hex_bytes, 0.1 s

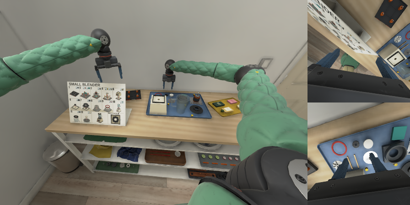R 134 484 846, 0 100 0, 99 0 -12, 64. L -264 276 598, 0 100 0, 91 0 42, 110. Base. Camera 596, 0 62 79, 100 0 0

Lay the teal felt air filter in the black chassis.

8449588138097FE83D6BC8037FA802800800800000800800800
